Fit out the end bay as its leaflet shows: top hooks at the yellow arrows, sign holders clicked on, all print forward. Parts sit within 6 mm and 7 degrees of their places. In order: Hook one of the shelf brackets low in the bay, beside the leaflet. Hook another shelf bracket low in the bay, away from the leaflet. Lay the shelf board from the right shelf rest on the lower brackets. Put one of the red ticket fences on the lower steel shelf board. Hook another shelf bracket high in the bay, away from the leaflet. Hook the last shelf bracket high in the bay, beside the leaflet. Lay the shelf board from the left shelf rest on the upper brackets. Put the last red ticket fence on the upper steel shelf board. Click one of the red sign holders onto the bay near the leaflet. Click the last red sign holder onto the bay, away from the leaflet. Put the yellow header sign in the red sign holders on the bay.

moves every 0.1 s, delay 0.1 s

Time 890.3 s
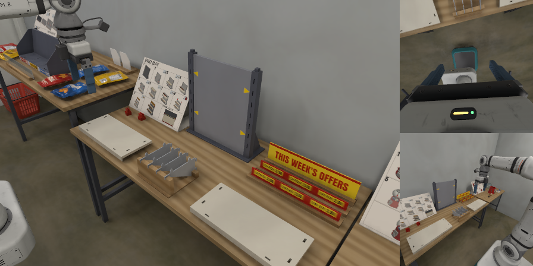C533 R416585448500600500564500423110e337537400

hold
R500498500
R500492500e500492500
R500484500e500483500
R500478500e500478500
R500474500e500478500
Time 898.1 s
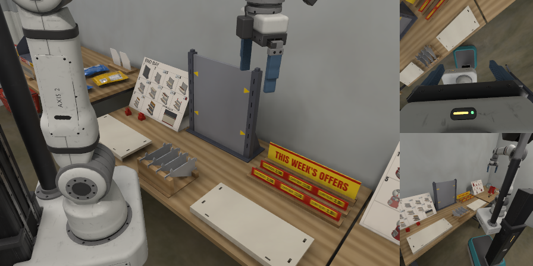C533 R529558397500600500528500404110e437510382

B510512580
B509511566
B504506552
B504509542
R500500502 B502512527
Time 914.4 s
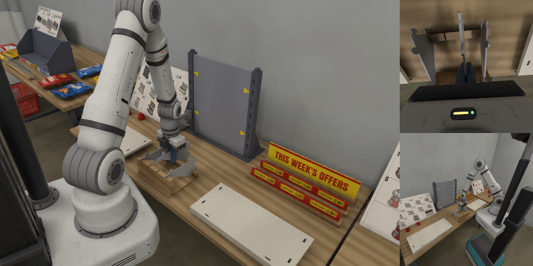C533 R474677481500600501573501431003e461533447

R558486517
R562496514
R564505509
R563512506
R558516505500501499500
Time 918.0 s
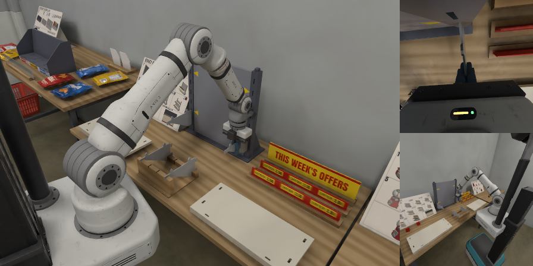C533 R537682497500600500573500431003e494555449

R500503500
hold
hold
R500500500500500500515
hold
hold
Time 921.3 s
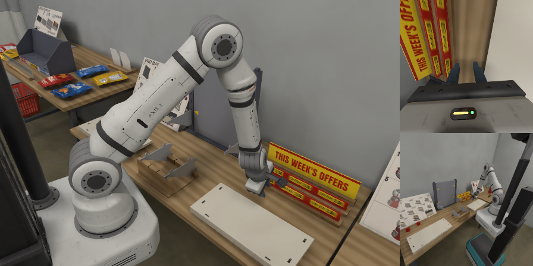C533 R560682441534587535446548431032e509543411

R508501496503505501500
R502500499501502500500
hold
hold
hold
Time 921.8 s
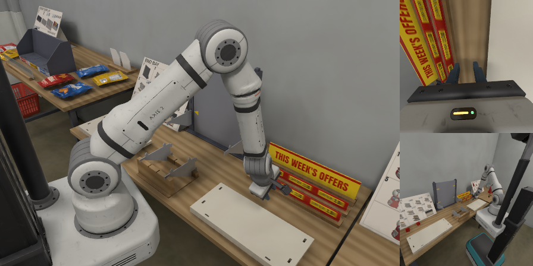C533 R563683440535586537441550437032e511545409

R500513500
R499525498
R493525491
R486516484
R482507480
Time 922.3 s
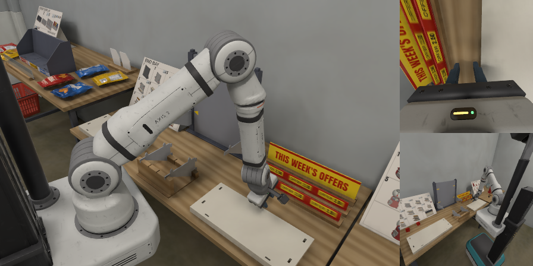C533 R560691437534586537441550437032e516551409

R480503478
R481503479
R484501483
R492491491
R499480498501499499500
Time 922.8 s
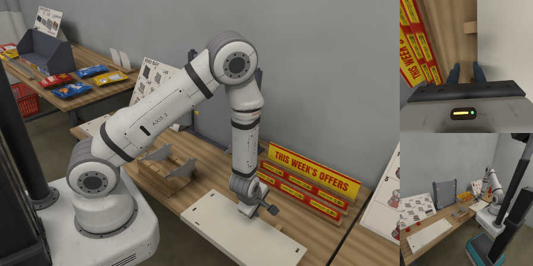C533 R552691428535586537441551437032e516549403

R499475494507497496500
R494479484513496492500
R487484468518495490500
R481488458520494488500
R477491452521494487500
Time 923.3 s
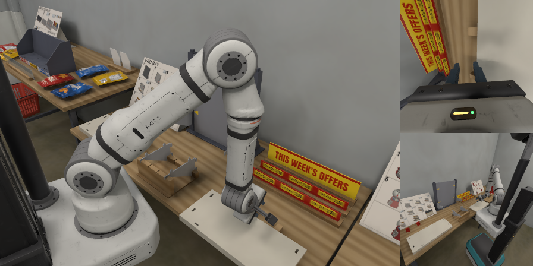C533 R548681418542572555453569446032e514545389

R476493450521496486500
R474496450520497486500
R471498450519498485500
R468504454520499484500
R465510460520501484500
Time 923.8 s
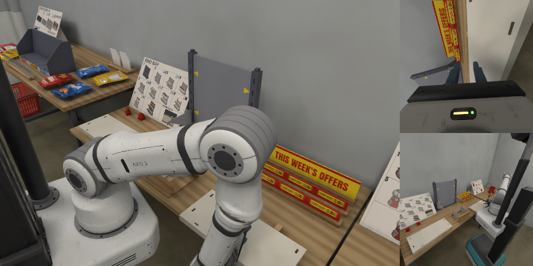C533 R533678391552535578478594473032e515563343

R465519472520504484500
R467526486520506483500
R474530501519507484500
R481530511517508487500
R487524513512507490500
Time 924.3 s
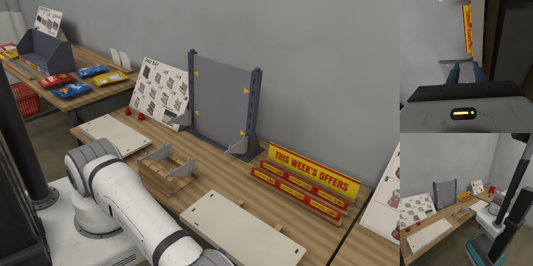C533 R516691383563488577508599509032e502607310

R492516510508505494500
R497508505504502497500
R499503502
R500500500
hold
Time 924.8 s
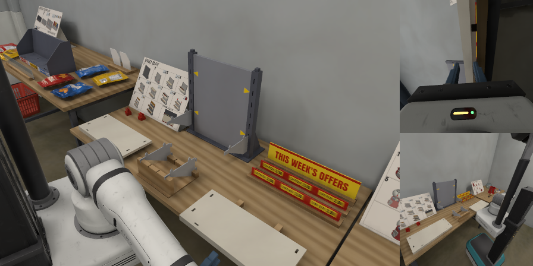C533 R513697387566475571517597518032e502629313

hold
hold
R508498509
R516495518501501499500
R519494523
R518493521
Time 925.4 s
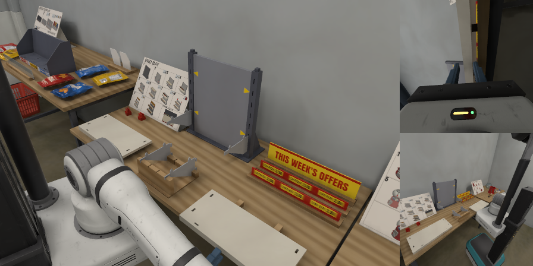C533 R517696390566474571518597518032e509628319

R516493518500500500500
R514494516
R508497509
R503499503
hold
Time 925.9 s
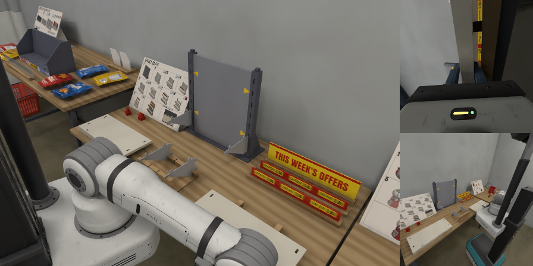C533 R525693399566474571518597518032e522625335

R500500500500500500479
hold
hold
hold
hold
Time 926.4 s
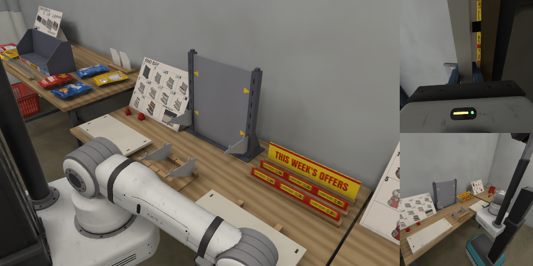C533 R525693399566475571518597518024e522626335

hold
hold
hold
R500497500
hold
hold
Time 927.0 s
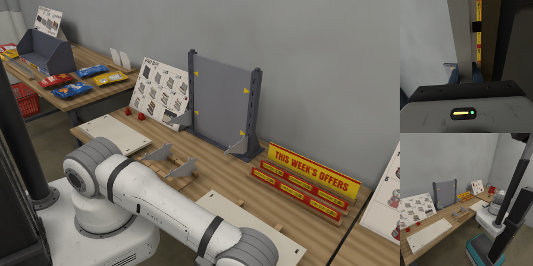C533 R525693399566475571517597518024e522625335

hold
R500487501
R500475503501499499500
R501466511500496500500
R503462520500493501500
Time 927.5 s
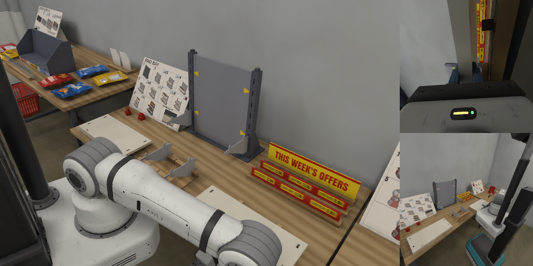C533 R525686400566476571517597518024e523620335

R505461530499491501500
R506462537499490501500
R505464542499489501500
R504467545499489501500
R503470547498491501500
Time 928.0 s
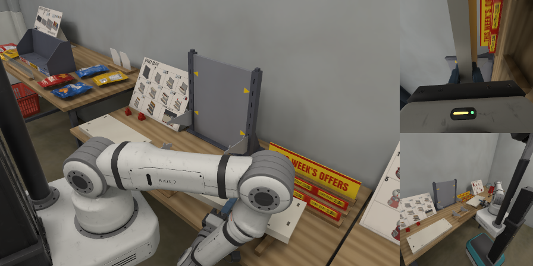C533 R528667419553482583509598516024e532595357

R502473548498493502500
R501475549499494502500
R499477549499496501500
R497479550499498501500
R495481551499499502500
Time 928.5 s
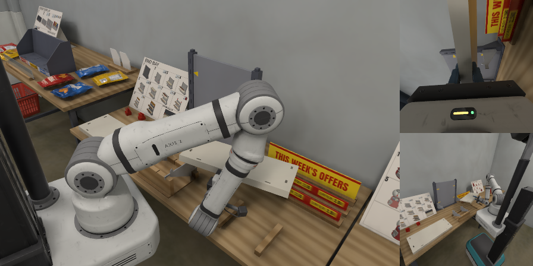C533 R530654446545489588503599512024e531573392

R492482551499500501500
R489484551499501501500
R486486550499502500500
R483488549498503500500
R479491548498505500500
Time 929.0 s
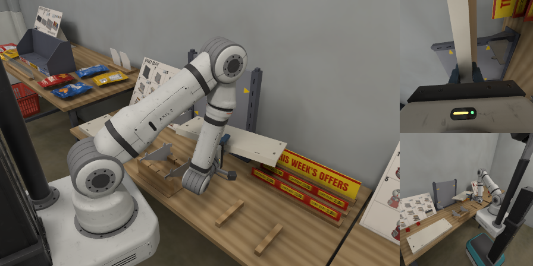C533 R525646473548494587499600507024e514559428

R475493547499506500500
R471496545498507500500
R470497543498508499500
R469499541498508499500
R471502540498508500500
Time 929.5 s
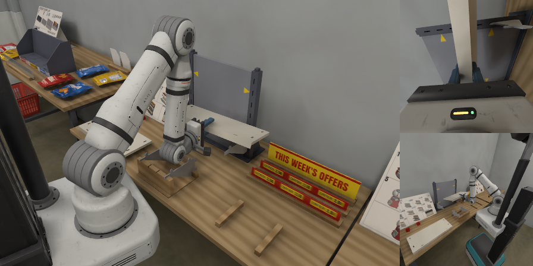C533 R510644498560500580498600501024e483552455

R477505535498507500500
R482507529499505499500
R488508522500503499500
R491508518
R494508514
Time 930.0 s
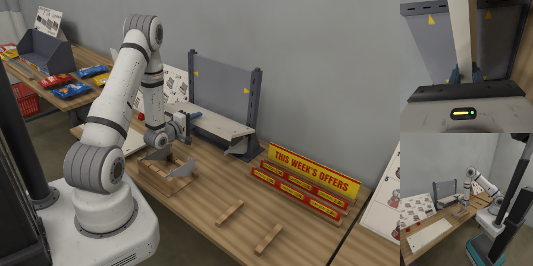C533 R500648514569504573497600497024e460552466

R496508511
R497504506
hold
R500498500
hold
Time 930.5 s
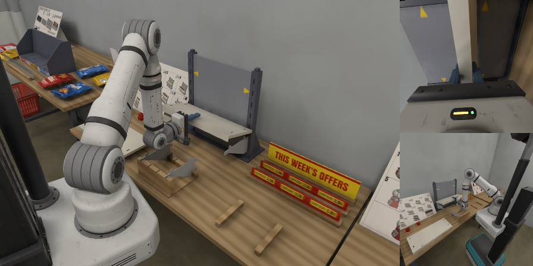C533 R499651518568504573497600497024e458556470

hold
hold
hold
R501500500502501498500
R501502502
R501503502501501499500
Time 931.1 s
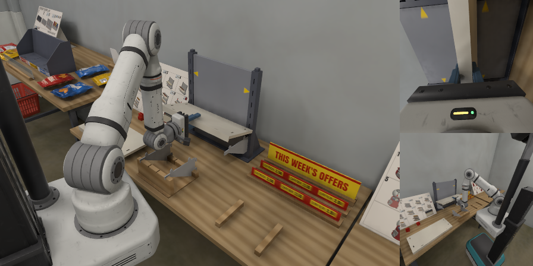C533 R499652518569503572498600498024e458557470

R501503501501501499500
R501503500
R500504500
R500504499
R500504499
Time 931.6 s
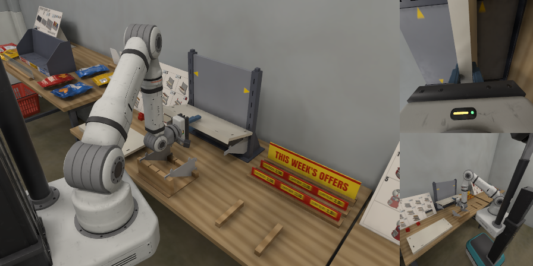C533 R500655519570503572498600498024e458560472

R500504500
R500504500
R499503499
R499503499
R499504499
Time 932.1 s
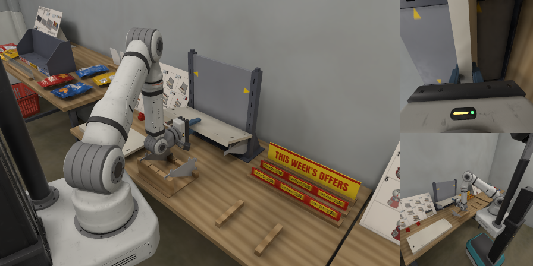C533 R500658519570502572498600498024e458563474

R499504499
R499505499
R499506499
R499507499
R500506500
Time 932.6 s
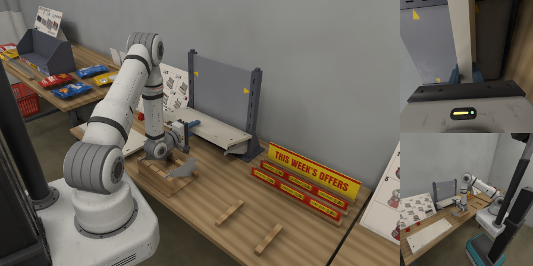C533 R499660518570500572500600500024e458567475

R500505500
R500506499
R500506499
R500506500
R500505500
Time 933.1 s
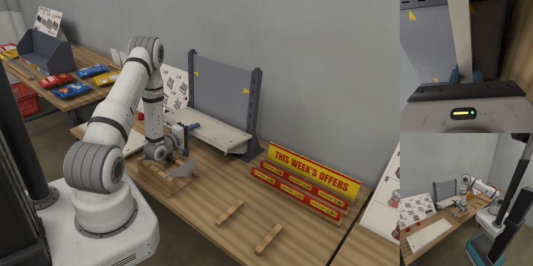C533 R499664518570500572499600500024e459570477

R500505500
R500506500
R500506500
R501505500
R501503500
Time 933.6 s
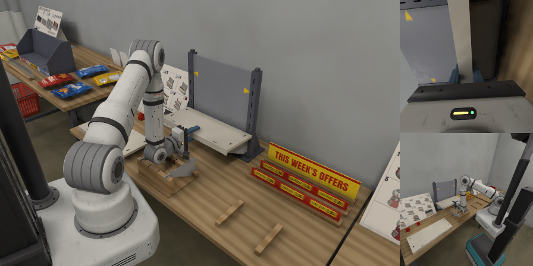C533 R499667518570501572499600500024e459573478

hold
hold
R500500500
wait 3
R500500501498500501538
hold
R500500500
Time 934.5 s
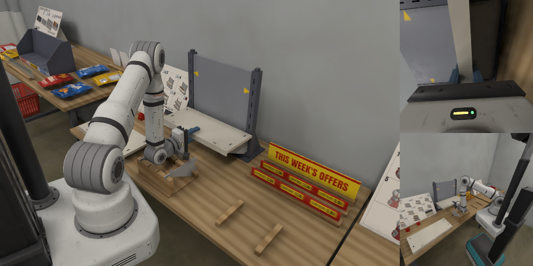C533 R499668518570502572499600499024e459574479

hold
R500499500500500500500
hold
hold
hold
